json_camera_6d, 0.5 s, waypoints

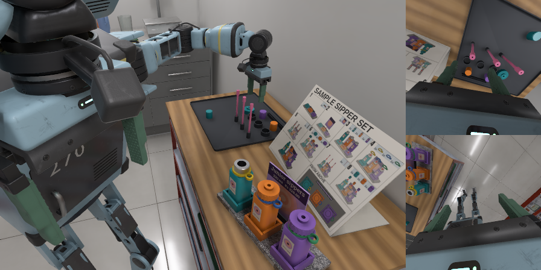R -108 54 274, 3 82 57, -48 51 -71, 110. L 209 -158 1023, 3 83 56, -38 -51 77, 69. Base. Camera 658, -2 -82 -57
{"right": {"position": [-0.108, 0.054, 0.274], "rotation": [0.879, 0.252, -0.405, -0.477, 0.514, -0.713], "gripper": 0.110}, "left": {"position": [0.209, -0.158, 1.023], "rotation": [-0.923, 0.236, -0.302, -0.383, -0.508, 0.772], "gripper": 0.069}, "base": [0.000, 0.000, 0.000]}

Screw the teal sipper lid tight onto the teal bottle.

{"right": {"position": [-0.108, 0.056, 0.274], "rotation": [0.879, 0.255, -0.404, -0.477, 0.514, -0.713], "gripper": 0.110}, "left": {"position": [0.228, -0.162, 1.219], "rotation": [-0.629, 0.457, -0.629, -0.777, -0.336, 0.533], "gripper": 0.069}, "base": [0.000, 0.000, 0.000]}
